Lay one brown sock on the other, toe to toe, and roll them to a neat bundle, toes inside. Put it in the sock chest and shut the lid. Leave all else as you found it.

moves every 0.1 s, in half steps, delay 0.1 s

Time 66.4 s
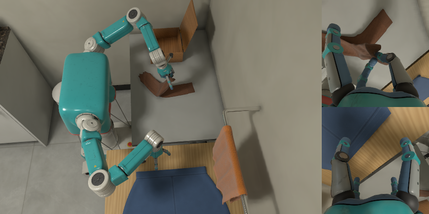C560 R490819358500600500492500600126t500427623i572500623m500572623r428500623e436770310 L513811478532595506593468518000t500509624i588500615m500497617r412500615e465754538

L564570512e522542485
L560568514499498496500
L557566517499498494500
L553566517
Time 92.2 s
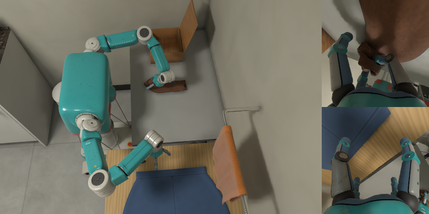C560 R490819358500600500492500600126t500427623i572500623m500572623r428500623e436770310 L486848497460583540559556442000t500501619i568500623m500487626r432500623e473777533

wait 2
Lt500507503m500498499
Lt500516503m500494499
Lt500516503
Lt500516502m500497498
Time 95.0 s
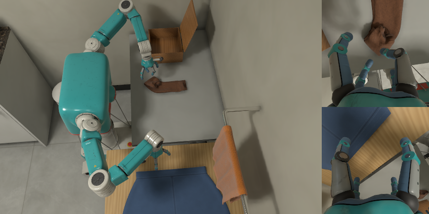C560 R490819358500600500492500600126t500427623i572500623m500572623r428500623e436770310 L479828503511599489570485430026t500523623i568500623m500483623r432500623e446762574

L496512502500502498500
L494528503498504496500
L490548503496506497500
L488560504493506495500
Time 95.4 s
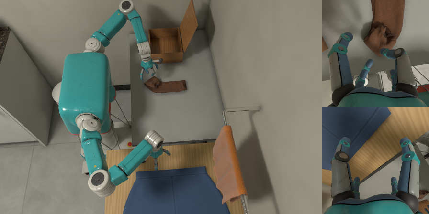C560 R490819358500600500492500600126t500427623i572500623m500572623r428500623e436770310 L478834503512598487568483429026t500523623i568500623m500483623r432500623e446765576

L492562501495504495500e505532507
L496554499498502496500e510522499
L501546496
L503538496
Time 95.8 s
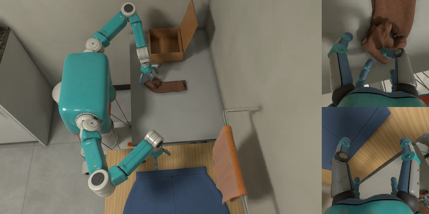C560 R490819358500600500492500600126t500427623i572500623m500572623r428500623e436770310 L477847503514598485566479428026t500523623i568500623m500483623r432500623e448771576

L503526496
L500516498
L500506498
hold
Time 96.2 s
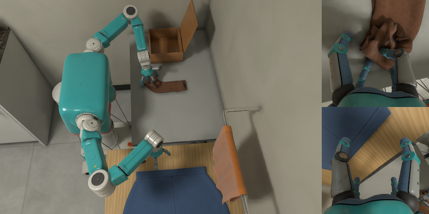C560 R490819358500600500492500600126t500427623i572500623m500572623r428500623e436770310 L478851502515598485566479428025t500522622i568500623m500483623r432500623e450774575

hold
Lm500500501
hold
Lt500490501
Lt500482496
Lt500481494m500511497
Lt500479491
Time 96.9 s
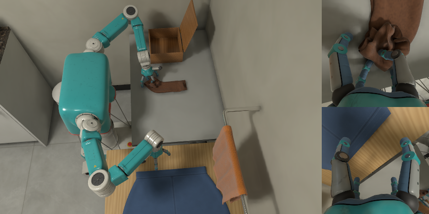C560 R490819358500600500492500600126t500427623i572500623m500572623r428500623e436770310 L478851502515598484566478428014t500511622i568500623m500484624r432500623e450774575

Lt500485492m500512496
Lt500489494m500512495
Lm500514494
hold
hold
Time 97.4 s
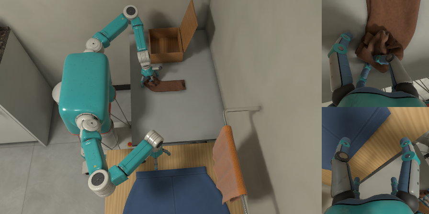C560 R490819358500600500492500600126t500427623i572500623m500572623r428500623e436770310 L478851502515598485566479428002t500502619i568500623m500487624r432500623e450774575

Lt500491494
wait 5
L500490500505500507500
L504478498514500512500
L511462493523498521500
L517452488530494530500
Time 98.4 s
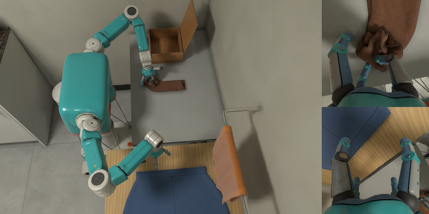C560 R490819358500600500492500600126t500427623i572500623m500572623r428500623e436770310 L479847502505600494568492427001t500501618i568500623m500486624r432500623e454771570

L522452485535486536500
L526462484535480536500
L528472484533474536500
L530480486529468535500
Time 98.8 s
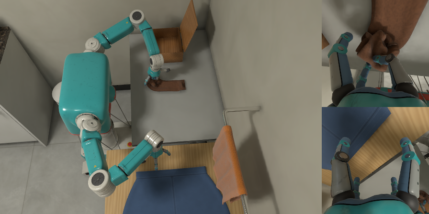C560 R490819358500600500492500600126t500427623i572500623m500572623r428500623e436770310 L484839500477596517575528440001t500500618i568500623m500486625r432500623e465768552

L532488486522462533500
L532496486518458530500
L535504487513454523500
L537512487510452517500
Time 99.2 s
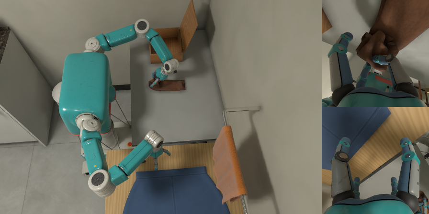C560 R490819358500600500492500600126t500427623i572500623m500572623r428500623e436770310 L491838497451585518579553469001t500500618i568500623m500486625r432500623e471773539

L539520487505452509500
L538524485502456502500
L536526485500470498500
L532528486500484498500
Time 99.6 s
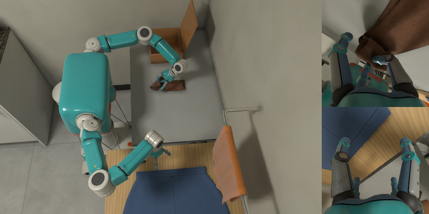C560 R490819358500600500492500600126t500427623i572500623m500572623r428500623e436770310 L499843493443582504582557495001t500500618i568500623m500486625r432500623e474781533

L523522489
L515514492
L507506495
hold
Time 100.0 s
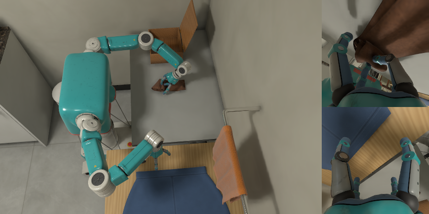C560 R490819358500600500492500600126t500427623i572500623m500572623r428500623e436770310 L503847491444583502583556497001t500500618i568500623m500486625r432500623e475785528

L498498500
hold
hold
hold
Lt500514505m500502497
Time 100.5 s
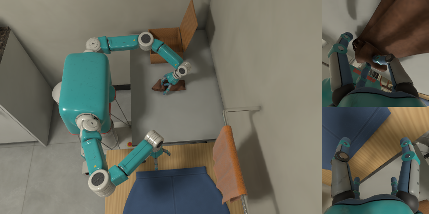C560 R490819358500600500492500600126t500427623i572500623m500572623r428500623e436770310 L503847492444583502583556497001t500500618i568500623m500486625r432500623e475785528

Lt500517504m500499498
Lt500518504m500498499
Lt500513502m500496500
hold
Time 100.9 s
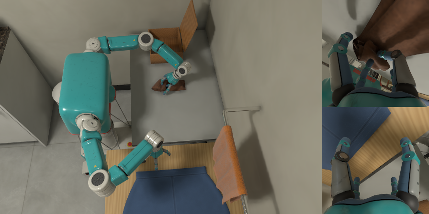C560 R490819358500600500492500600126t500427623i572500623m500572623r428500623e436770310 L503847492444583502583556497021t500519623i568500623m500485623r432500623e475785529

hold
hold
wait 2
L502490500
L506482499499500496500
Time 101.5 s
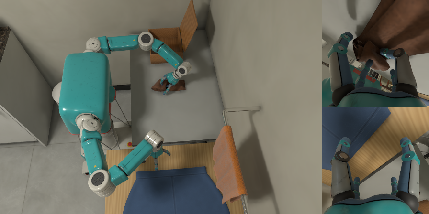C560 R490819358500600500492500600126t500427623i572500623m500572623r428500623e436770310 L504846492444583502583556497026t500523623i568500623m500483623r432500623e475785528

L504470499498500486500
L500462500499500476500
L492456501499500464500
L484456502498498454500e471420568
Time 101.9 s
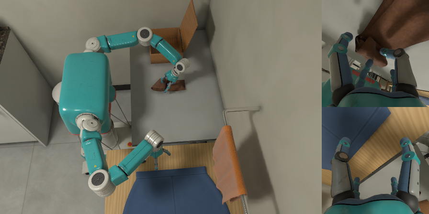C560 R490819358500600500492500600126t500427623i572500623m500572623r428500623e436770310 L504840491459591502591541497026t500523623i568500623m500483623r432500623e473775536

L472456502497498448500
L462460501497500448500
L454464502498500450500
L452468502498500456500
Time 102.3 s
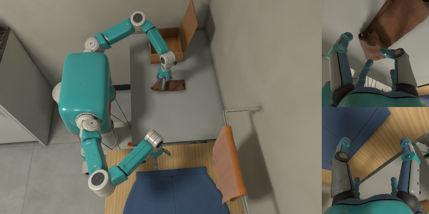C560 R490819358500600500492500600126t500427623i572500623m500572623r428500623e436770310 L498832492496600500600504497026t500523623i568500623m500483623r432500623e463759550

L460476501500502466500
L472484500499502478500
L486492500499500490500
hold
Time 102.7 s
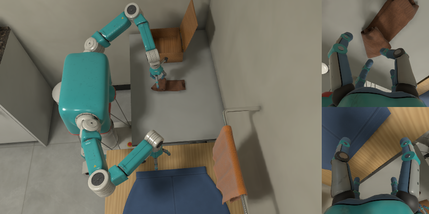C560 R490819358500600500492500600126t500427623i572500623m500572623r428500623e436770310 L493828492515599499599485497026t500523623i568500623m500483623r432500623e458753555

hold
L496504502500508498500
L493512505499518496500
L487524510497532492500
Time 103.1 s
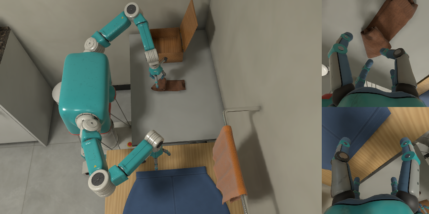C560 R490819358500600500492500600126t500427623i572500623m500572623r428500623e436770310 L492830492516599498598484491026t500523623i568500623m500483623r432500623e457754556

L485532512496544488500
L484538514496550488500
L485540512496548488500
L489544509497538490500e495524521
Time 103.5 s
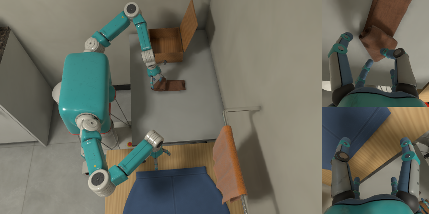C560 R490819358500600500492500600126t500427623i572500623m500572623r428500623e436770310 L489838494522597489588475459026t500523623i568500623m500483623r432500623e455759563

L495544505497524494500
L500544500499512496500
L504542498
L505530495500500500500
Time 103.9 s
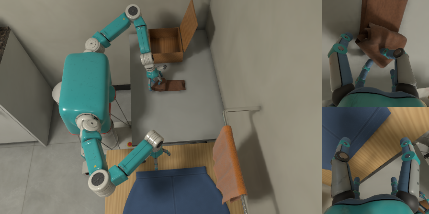C560 R490819358500600500492500600126t500427623i572500623m500572623r428500623e436770310 L489848495524596486581472449026t500523623i568500623m500483623r432500623e457765564

L504518498
L500510500
L498506500
hold
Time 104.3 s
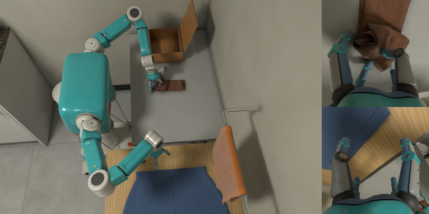C560 R490819358500600500492500600126t500427623i572500623m500572623r428500623e436770310 L490850494524596485581471449025t500522622i568500623m500484623r432500623e458766563

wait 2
Lt500495501m500508500
Lt500485499m500510499
Lt500482495m500511497
Lt500479492m500511495
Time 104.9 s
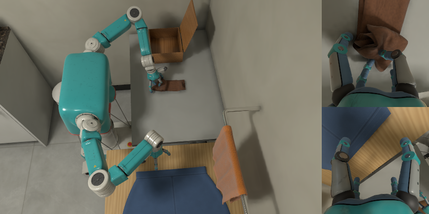C560 R490819358500600500492500600126t500427623i572500623m500572623r428500623e436770310 L490850494525596485581471449008t500513623i568500623m500491622r432500623e458766563

Lt500480490m500508496
hold
hold
hold
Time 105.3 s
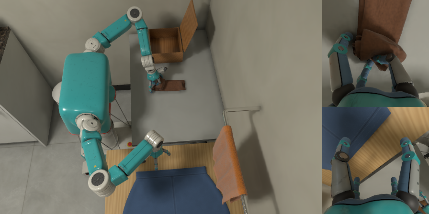C560 R490819358500600500492500600126t500427623i572500623m500572623r428500623e436770310 L490851494524596485582472449000t500501618i568500623m500488624r432500623e458767563

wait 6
L498498500
L498490498505500505500
L495478495510500515500
L497464490516498526500
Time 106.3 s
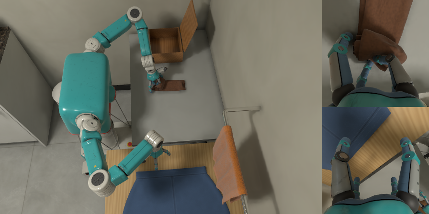C560 R490819358500600500492500600126t500427623i572500623m500572623r428500623e436770310 L489850494521597488582476449000t500501618i568500623m500488624r432500623e459765561

L499452490521494536500
L511450491524488541500
L525454493522480542500
L538464497517472540500
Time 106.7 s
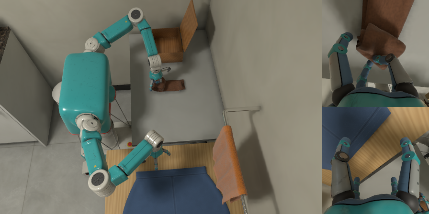C560 R490819358500600500492500600126t500427623i572500623m500572623r428500623e436770310 L490841493494600503588507453000t500500618i568500623m500488624r432500623e464762550

L545472502515466536500
L545482502510460533500
L543490503508456529500
L543498505505452524500
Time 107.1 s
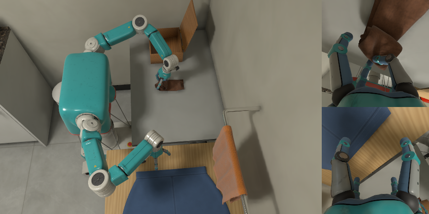C560 R490819358500600500492500600126t500427623i572500623m500572623r428500623e436770310 L499836493466594506592534479000t500500618i568500623m500487624r432500623e470767539

L543504505504450518500
L543512505501450510500
L543518505501450504500
L543522505500456502500
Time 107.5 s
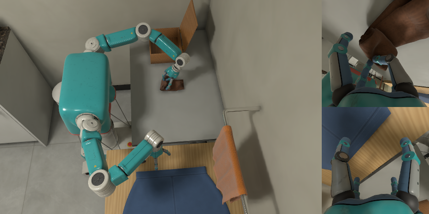C560 R490819358500600500492500600126t500427623i572500623m500572623r428500623e436770310 L508838494455589493588546513000t500500618i568500623m500487624r432500623e473775535

L541526503500466500500
L538528501500480498500
L536526501
L526520501502498500500
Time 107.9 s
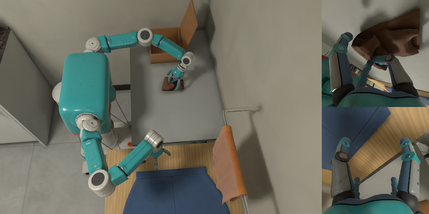C560 R490819358500600500492500600126t500427623i572500623m500572623r428500623e436770310 L517844494457589483583546532000t500500618i568500623m500487624r432500623e475783528

L514514498
L506504499
hold
hold
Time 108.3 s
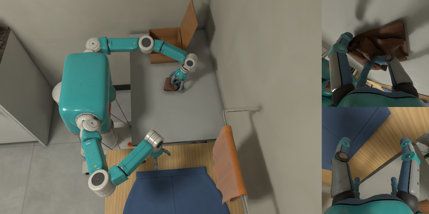C560 R490819358500600500492500600126t500427623i572500623m500572623r428500623e436770310 L521846494457589484583546532000t500500617i568500623m500487624r432500623e475787523

L500498500
hold
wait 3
Lt500511505m500496499
Lt500517504
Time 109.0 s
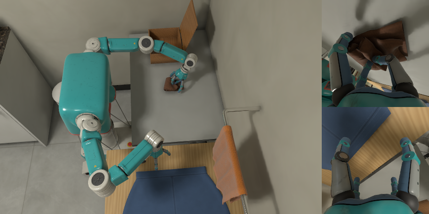C560 R490819358500600500492500600126t500427623i572500623m500572623r428500623e436770310 L521846494457589484583546533001t500501618i568500623m500487624r432500623e475787523

Lt500518504
Lt500515502
hold
Lt500505501
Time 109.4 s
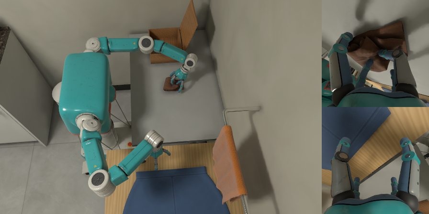C560 R490819358500600500492500600126t500427623i572500623m500572623r428500623e436770310 L521846494457589484583546533024t500521623i568500623m500484623r432500623e475787523

hold
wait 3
L500488502500500498500
L504478501501500494500
L502460502506500483500
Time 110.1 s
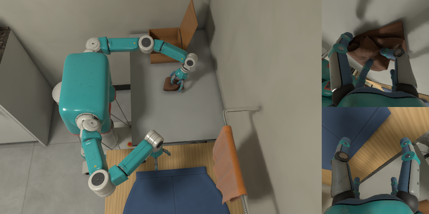C560 R490819358500600500492500600126t500427623i572500623m500572623r428500623e436770310 L521845494459590484584544533026t500523623i568500623m500484623r432500623e475785524

Re500498500 L494450499511500474500e486418550
L481448494512500466500
L470456488513500462500
L462462487515500460500
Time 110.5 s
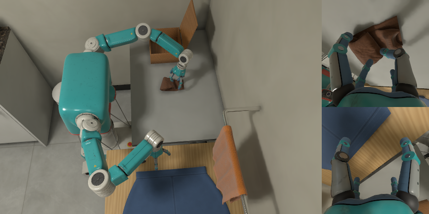C560 R490819358500600500492500600126t500427623i572500623m500572623r428500623e436770310 L519835493481598493591520536026t500523623i568500623m500484623r432500623e470766536

L451462482516500456500
L447468481517500459500
L456476484512502468500
L473488491508502481500
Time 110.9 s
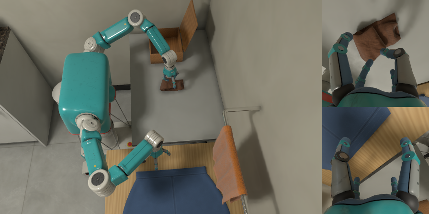C560 R490819358500600500492500600126t500427623i572500623m500572623r428500623e436770310 L510829490511599504593489536026t500523623i568500623m500484623r432500623e462749540

L488494498503500492500
hold
hold
hold
hold
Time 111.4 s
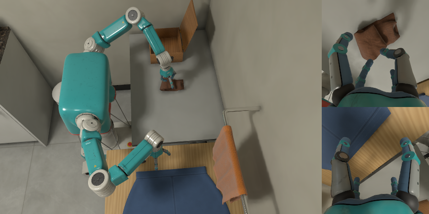C560 R490819358500600500492500600126t500427623i572500623m500572623r428500623e436770310 L509829490514599505592485536026t500523623i568500623m500484623r432500623e461747539

hold
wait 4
L492504501500508498500
L482512502501516492500
L471524506502530486500
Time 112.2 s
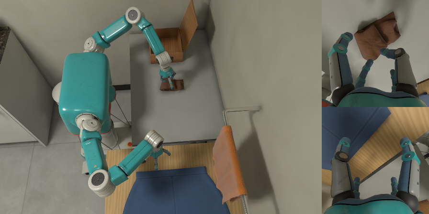C560 R490819358500600500492500600126t500427623i572500623m500572623r428500623e436770310 L508830490517598505594483530026t500523623i568500623m500484623r432500623e461747541

L461532507504540481500
L457536508502546482500
L456540506502546482500
L468544504502534486500
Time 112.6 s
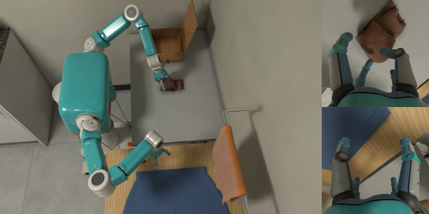C560 R490819358500600500492500600126t500427623i572500623m500572623r428500623e436770310 L499838491531595499595469499026t500523623i568500623m500484623r432500623e459746546

L482544502501522490500
L494544501e515522494
L502540500500504498500e517522488
L504530499
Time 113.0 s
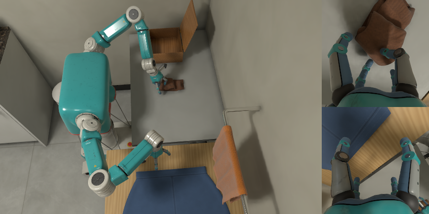C560 R490819358500600500492500600126t500427623i572500623m500572623r428500623e436770310 L498848491535594496593465489026t500523623i568500623m500484623r432500623e461751545

L504518499
L502506500
hold
hold
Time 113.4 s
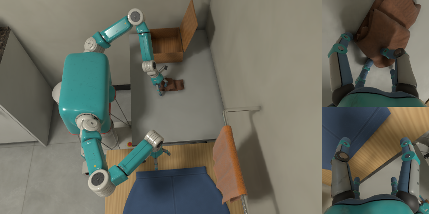C560 R490819358500600500492500600126t500427623i572500623m500572623r428500623e436770310 L498850491535593496593464489026t500523623i568500623m500484623r432500623e462753544

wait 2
Lt500488502m500511498
Lt500481496
Lt500479493m500511497
Lt500476488m500510496
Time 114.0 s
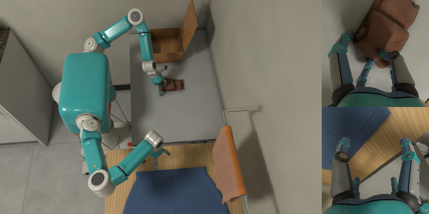C560 R490819358500600500492500600126t500427623i572500623m500572623r428500623e436770310 L498850491536593496593464489007t500510622i568500623m500490622r432500623e462752544

hold
hold
hold
hold
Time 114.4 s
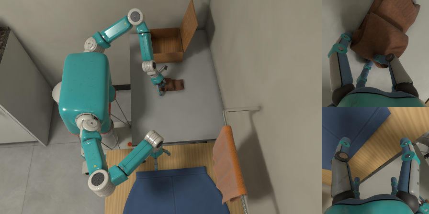C560 R490819358500600500492500600126t500427623i572500623m500572623r428500623e436770310 L498850491535593496593464489002t500502619i568500623m500487625r432500623e462753544

hold
Lm500517491
hold
Lm500515492
Lm500514493
Lm500513494
hold
L494496501501500506500
L486488500502500514500m500517491
L471476498503498524500
L459460493507498535500m500515492
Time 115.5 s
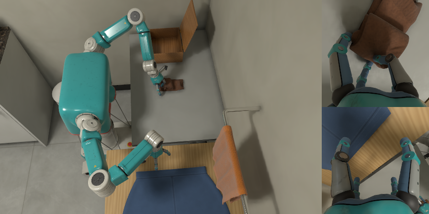C560 R490819358500600500492500600126t500427623i572500623m500572623r428500623e436770310 L496849491529596496595471489001t500501619i568500623m500486625r432500623e461751544

L463450493506498544500m500514493
L479448493504498546500t500492494m500513494
L510450497504496546500
L540456501504492544500
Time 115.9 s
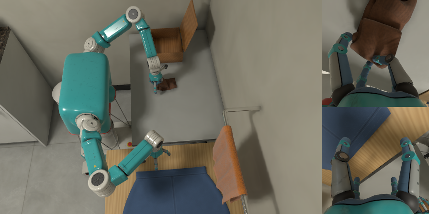C560 R490819358500600500492500600126t500427623i572500623m500572623r428500623e436770310 L490839490498600500599502490001t500500618i568500623m500486625r432500623e462751544

L561466502503488542500
L571478505503484540500
L573496505500482530500
L571514507499480520500
